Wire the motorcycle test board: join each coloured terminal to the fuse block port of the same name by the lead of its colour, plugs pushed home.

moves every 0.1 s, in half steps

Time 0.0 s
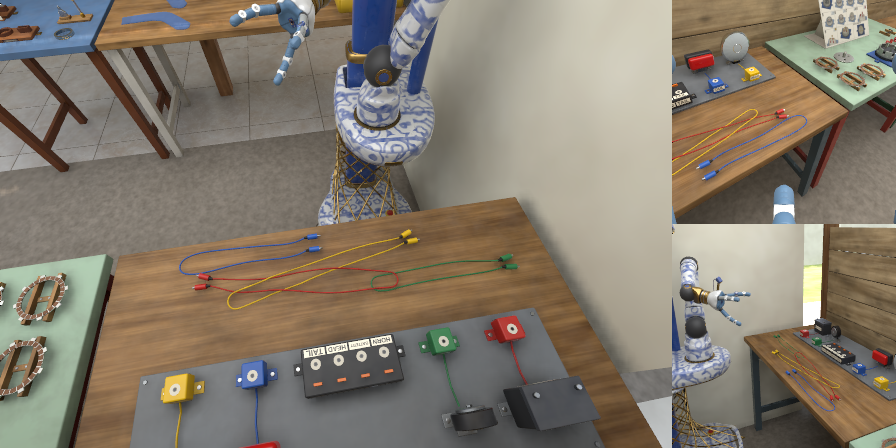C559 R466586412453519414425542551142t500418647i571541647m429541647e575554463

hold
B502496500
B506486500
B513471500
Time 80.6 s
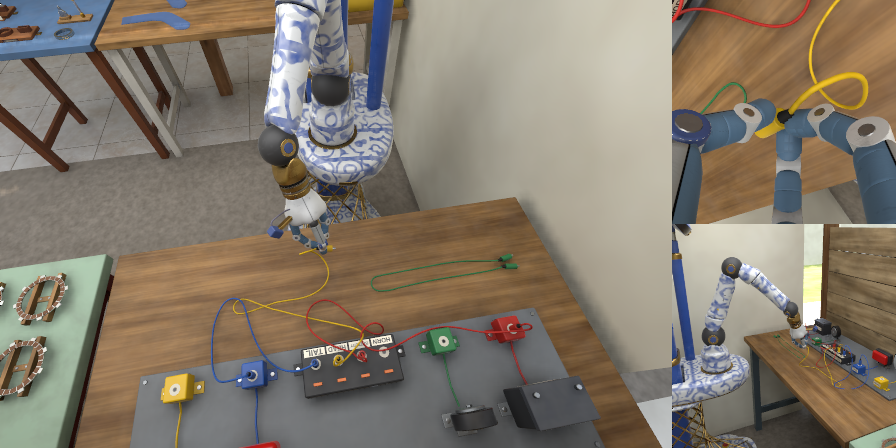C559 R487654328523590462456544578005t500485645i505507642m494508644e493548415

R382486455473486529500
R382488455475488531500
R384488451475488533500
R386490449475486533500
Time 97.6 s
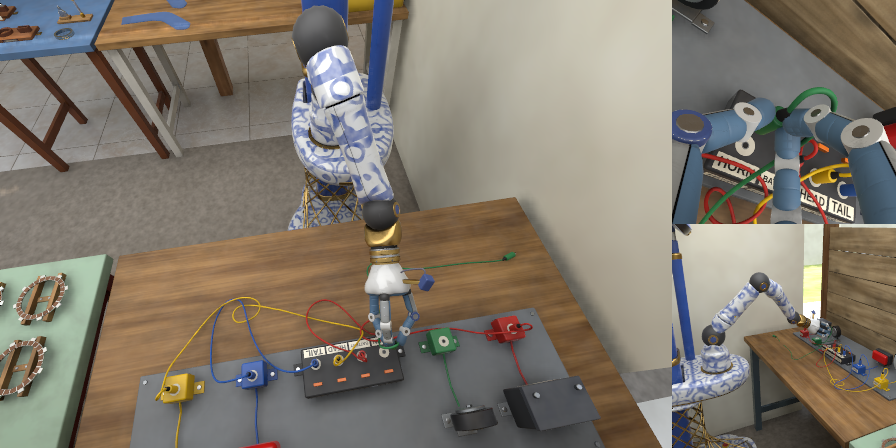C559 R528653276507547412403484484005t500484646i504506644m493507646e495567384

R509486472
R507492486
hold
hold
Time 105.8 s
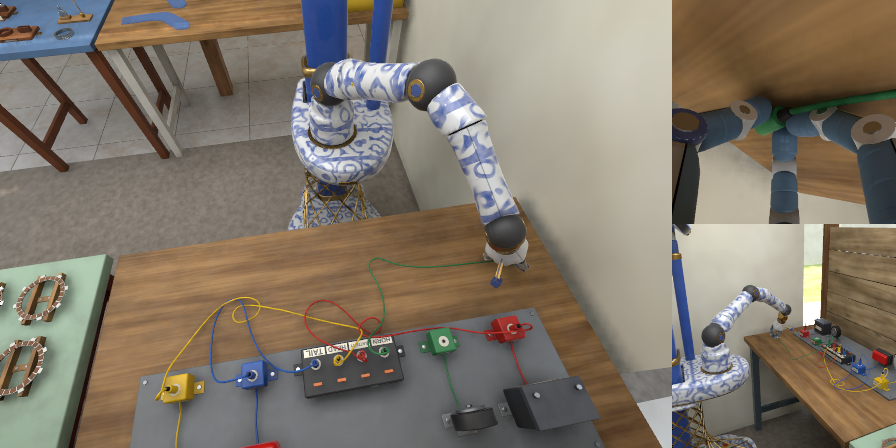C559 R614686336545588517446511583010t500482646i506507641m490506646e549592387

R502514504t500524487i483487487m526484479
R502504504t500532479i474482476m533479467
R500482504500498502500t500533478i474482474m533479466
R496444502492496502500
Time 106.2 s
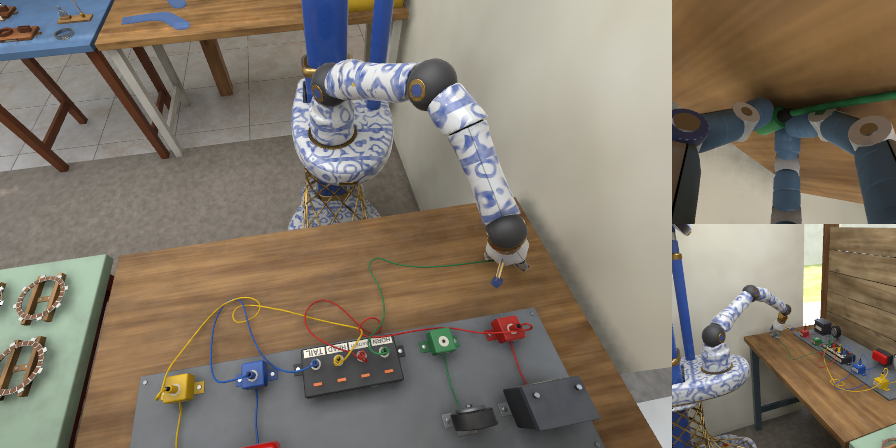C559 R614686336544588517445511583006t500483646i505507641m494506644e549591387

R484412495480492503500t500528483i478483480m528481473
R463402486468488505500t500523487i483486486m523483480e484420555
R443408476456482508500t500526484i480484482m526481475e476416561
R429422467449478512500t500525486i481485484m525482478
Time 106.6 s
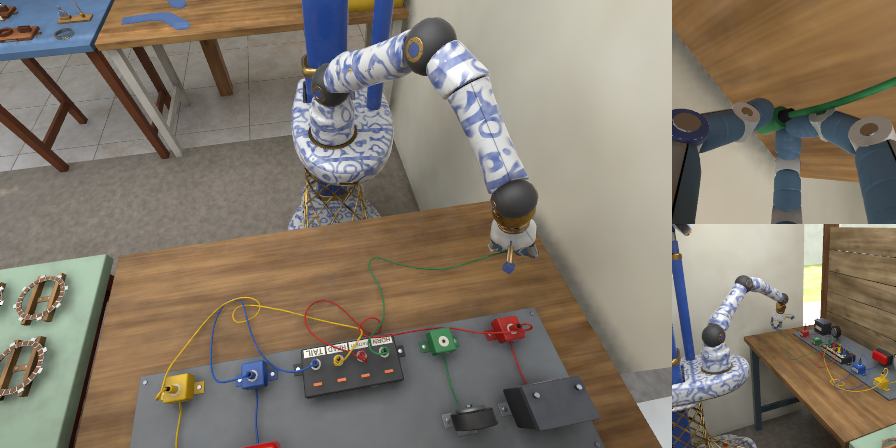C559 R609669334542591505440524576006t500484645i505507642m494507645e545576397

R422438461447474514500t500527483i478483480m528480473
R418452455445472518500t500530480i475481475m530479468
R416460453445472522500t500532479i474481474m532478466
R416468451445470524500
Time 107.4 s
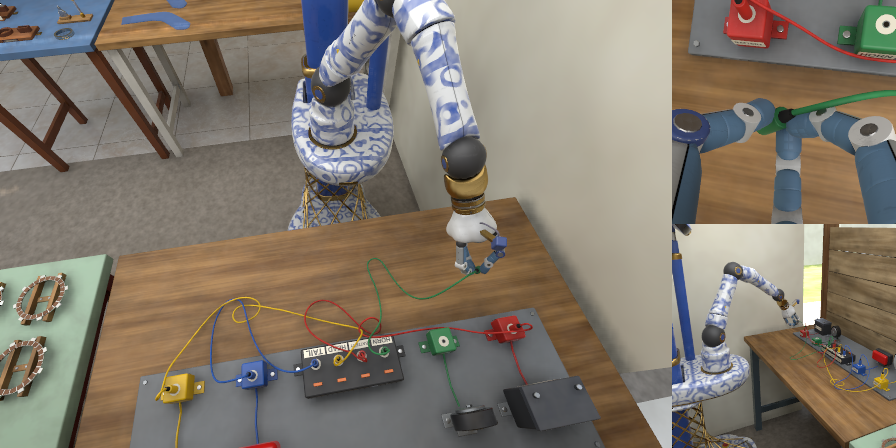C559 R574651313526582450409538515006t500485645i505507642m495507645e531558410

R421500427449470534500
R425506419451472534500
R441518412453472534500
R464532404457474532500
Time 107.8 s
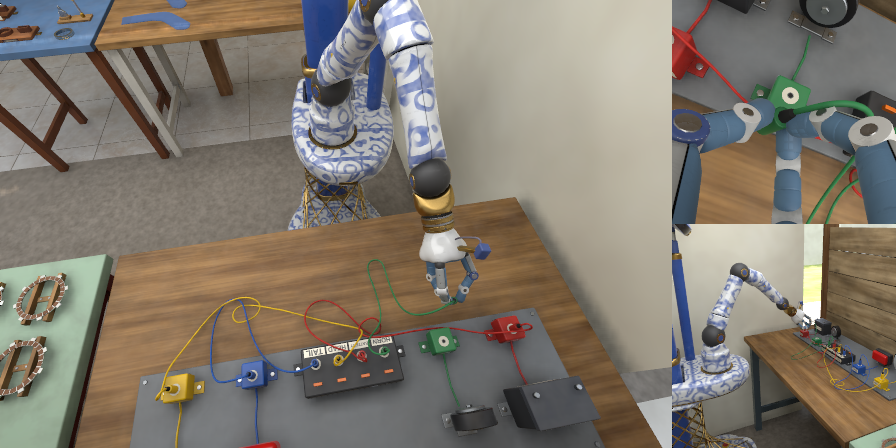C559 R557651294521564426402510480006t500485645i505507642m495507645e524560401

R492538412463478529500
R517536433471484521500
R526528459482490511500
R521518479490496506500
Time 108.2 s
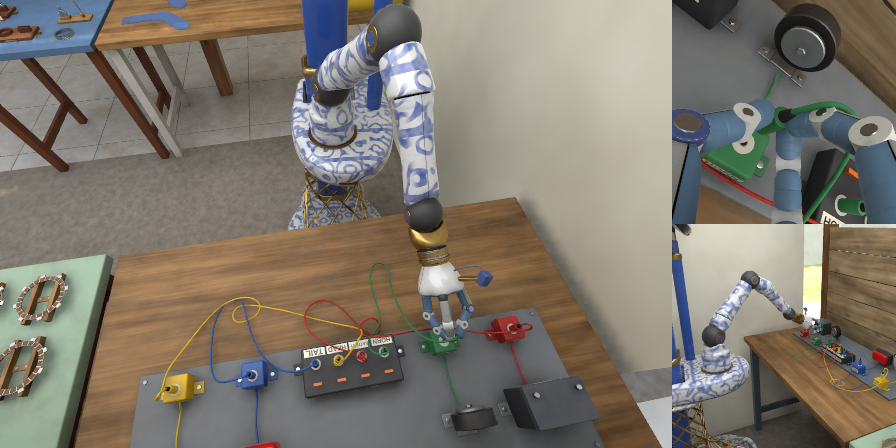C559 R558657280522552417406490468006t500485645i505507642m495507645e528570389

R510508490t500530481i475481476m530479469
Rt500525486i480484483m525482477
Rt500523487i483485485m523483479
hold
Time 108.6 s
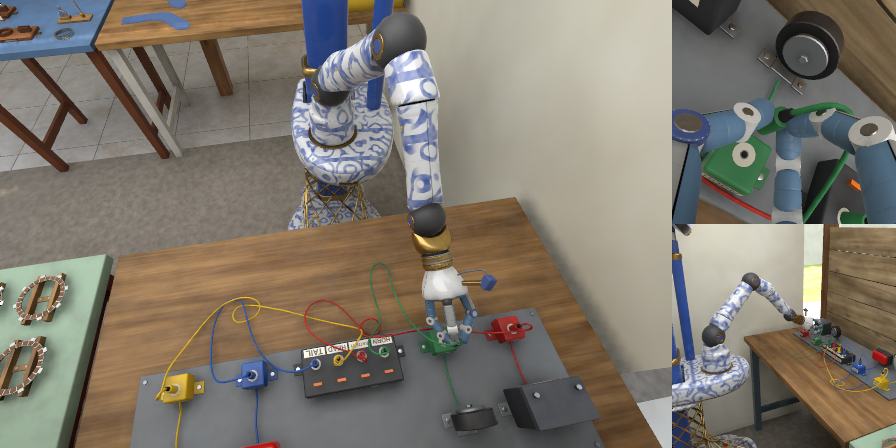C559 R560659278522550416406487468006t500484646i505507642m494507645e530572389

Ri482485485
R496506504e506502502
R487518516502500504500
R485526519504500506500
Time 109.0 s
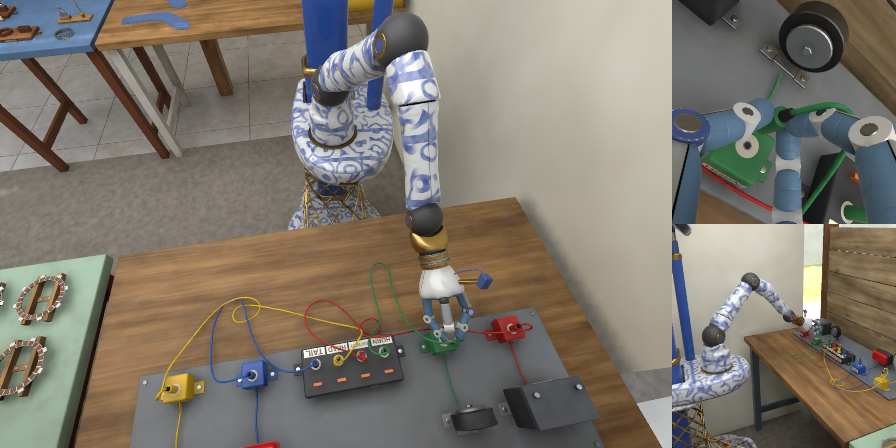C559 R559661280521551416406486468006t500484646i505507642m494507645e531572389

R489530514
R496530504502500502500
R498526500
R500518500
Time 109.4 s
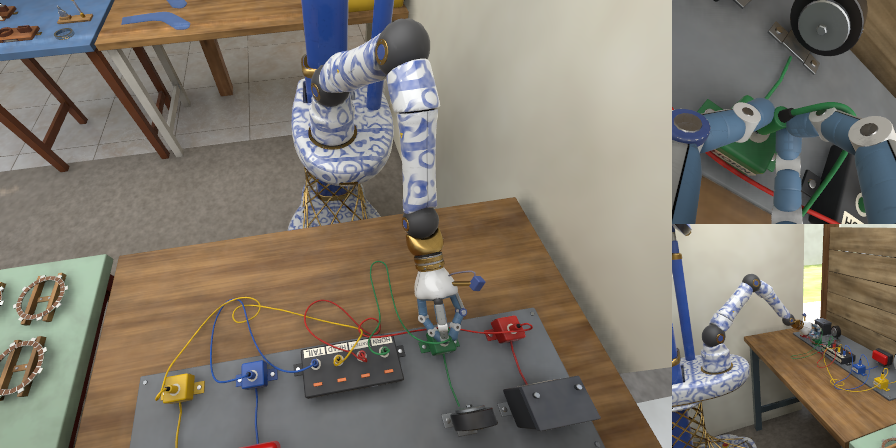C559 R558667281521552417407485467006t500484646i505507642m494507645e532574388

R500516502
R500514500t500526484i479483481m526481475
R500512500t500529481i476482477m529479470
Rt500532479i473480473m532478466
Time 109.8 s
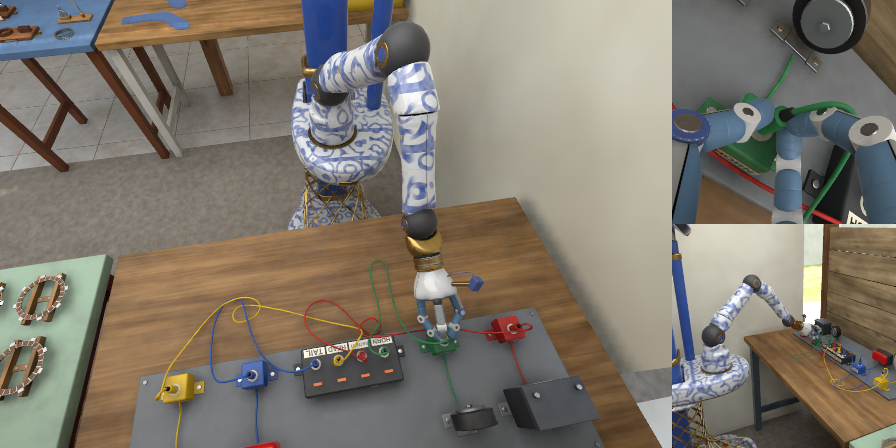C559 R558668281521551417407485467006t500485645i506508642m495507644e532575387

hold
Rt500531479
R500512500
R500522500
R500530500
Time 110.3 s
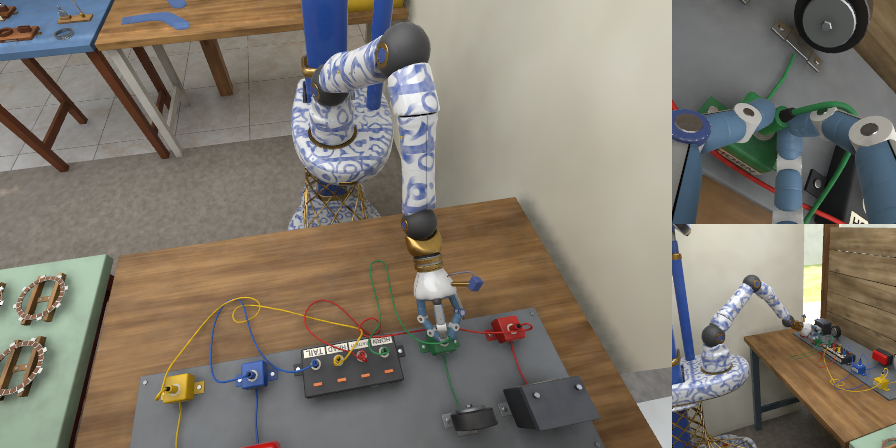C559 R558669281521551417407485467006t500485645i506508642m495508644e533576386

R498532498
R498536498
hold
hold
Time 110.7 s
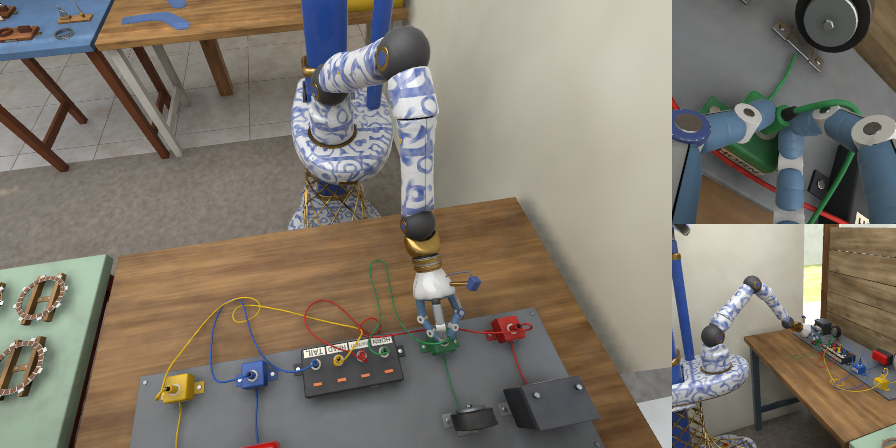C559 R558669282521550416406486468006t500485645i507508642m497508644e533577386

R498516498m530478468
R498500498t500524485i478483482m523482477
R498498498t500508496i495493497m505493494
Rt500495501i510502504m488503501
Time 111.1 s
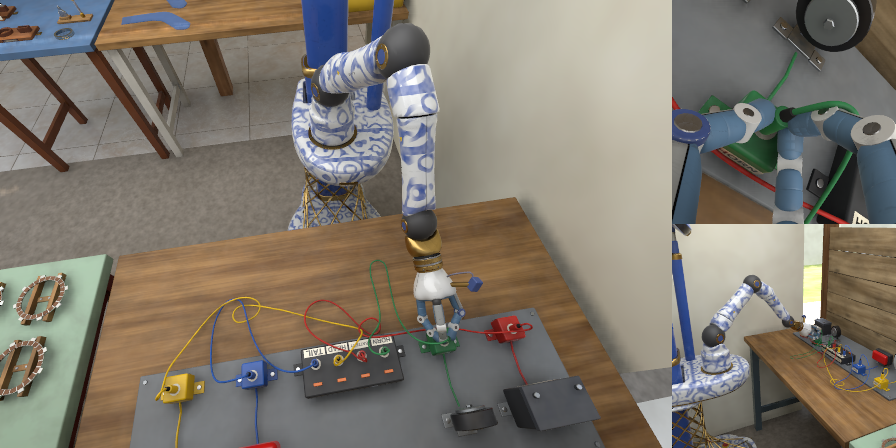C559 R558669282521552417407485467007t500485645i506508642m495508644e532576387

R498496506t500493501i513504505m486504502
R495490518t500493501i515504505m484504503
R488472542500500502500t500496501i512503504m491502502
R481454565502498504500t500499501i509502503m497500501
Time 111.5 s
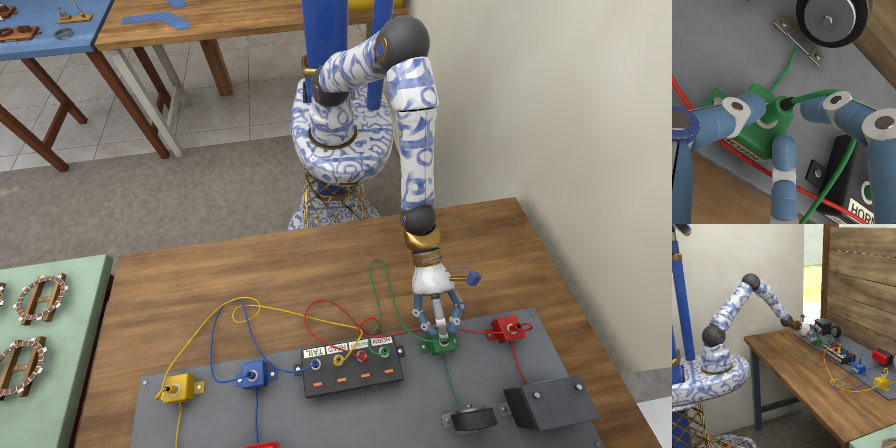C559 R557667284521552417407485467027t500477646i518511646m481511646e531572390

R479436585508496506500t500501500i503501501m501500500
R478424593514494509500t500498500i500501499m498502500
R478412589520498509500t500492500i504504499m493505500
R481408579524502507500t500488500i507505499m490506500
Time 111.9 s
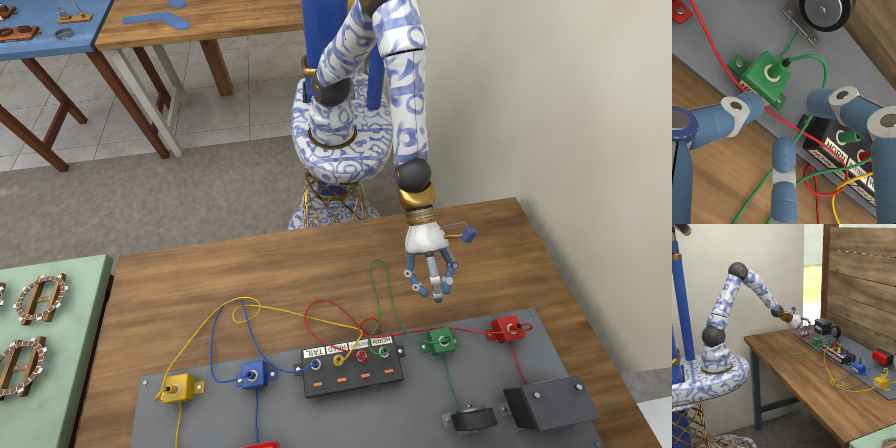C559 R552654302520558421408483464033t500476647i523512647m479512647e524556408

R488420560522504503500
R490438540518502499500
R495462522510502498500
R496480510506502500500
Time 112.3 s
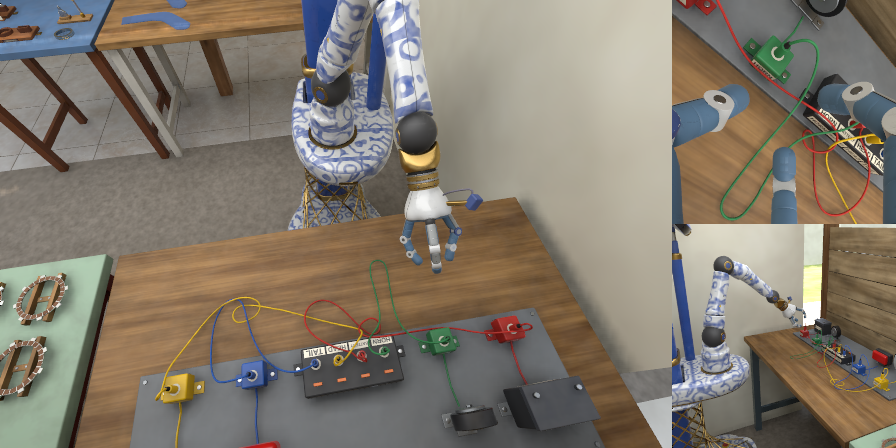C559 R549638313518568429408487464053t500465647i530517647m470517647e520549423

R500492504
hold
hold
hold
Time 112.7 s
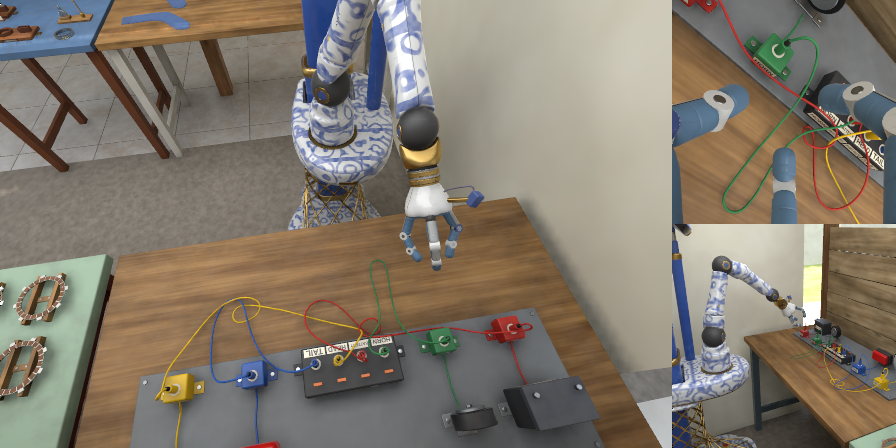C559 R549637314517569430407487464053t500465647i530517647m470517647e520549424

hold
hold
hold
hold
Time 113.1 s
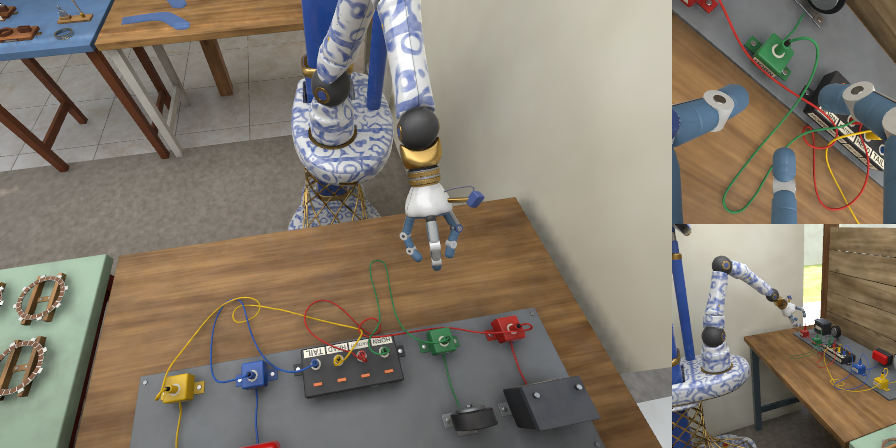C559 R549637314517569430407487465053t500465647i530517647m470517647e521549424

hold
hold
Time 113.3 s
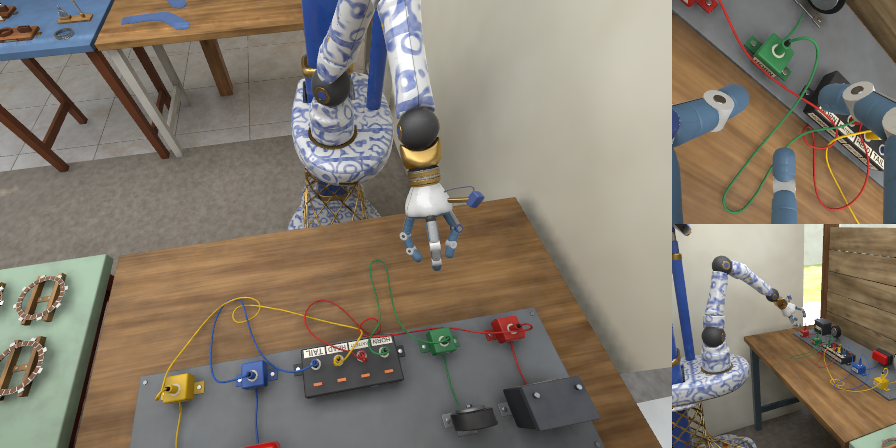C559 R549637314517569430407487465053t500465647i530517647m470517647e521549424

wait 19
R500498500
done
